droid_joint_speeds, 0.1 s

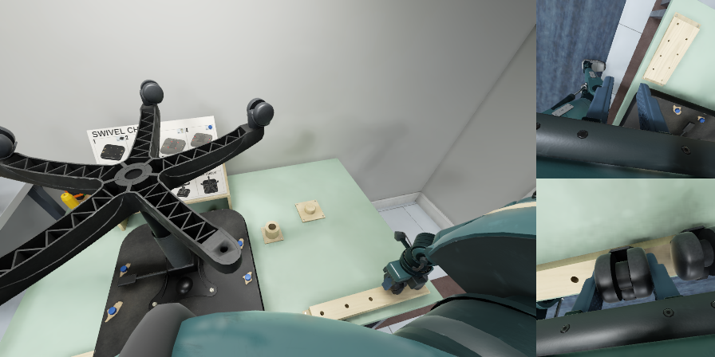R joints 52 77 -123 89 -109 21 -144, 210 -494 58, 0 1 -100, -15 -99 -1, 47. L joints 46 121 -77 131 90 -56 -78, 198 473 336, 0 0 -100, 100 0 0, 30. Torso joints 433. Base. Head -22 44. Camera 105 -31 765, 67 -28 -69, -38 -92 0

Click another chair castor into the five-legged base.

[0.30, 0.47, 0.18, 0.49, 0.03, 0.48, -0.05, 0.65, 0.00, 0.00, -0.01, 0.00, 0.00, 0.01, -0.01, 0.73, 0.000, 0.000, 0.000, 0.00, 0.00, 0.00]
